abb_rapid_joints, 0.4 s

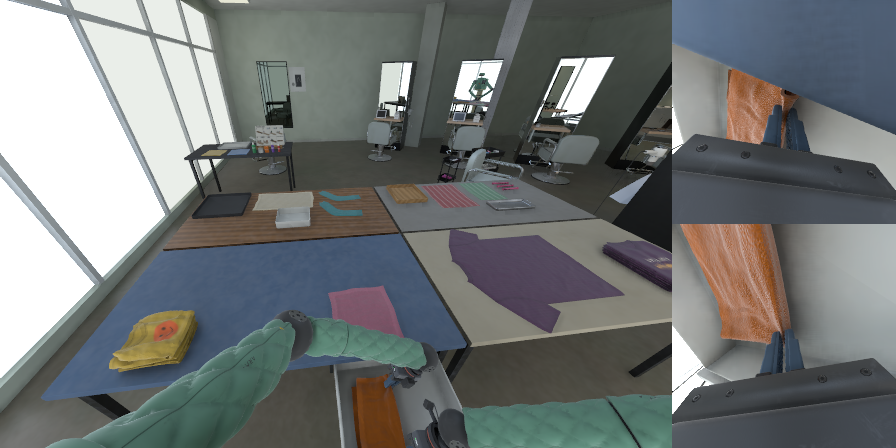R joints 24 64 -92 114 47 -25 58, 312 -263 707, 0 50 -87, -1 -87 -50, 6. L joints 54 -16 -118 60 65 -90 91, 503 -264 707, 0 50 -87, 0 -87 -50, 8. Torso joints 916. Base. Head -7 33. Camera 149 -21 1696, 83 -10 -55, -12 -99 0
T_ROB_R: MoveAbsJ [24.1,64.5,-92.2,113.8,47.2,-25.3,58.0], vmax, fine, tool0;
T_ROB_R: g_MoveTo 5.7;
T_ROB_L: MoveAbsJ [54.1,-15.5,-118.0,60.5,65.2,-90.2,91.2], vmax, fine, tool0;
T_ROB_L: g_MoveTo 8.2;
Set_torso [916.5];
Set_base [0.0,0.0,0.0];
Set_head [-7.0,33.0];

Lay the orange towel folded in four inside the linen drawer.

T_ROB_R: MoveAbsJ [23.5,64.5,-91.7,113.6,45.6,-25.6,58.9], vmax, fine, tool0;
T_ROB_R: g_MoveTo 7.0;
T_ROB_L: MoveAbsJ [53.9,-15.3,-117.9,60.7,64.5,-89.0,91.4], vmax, fine, tool0;
T_ROB_L: g_MoveTo 5.5;
Set_base [0.0,0.1,0.0];
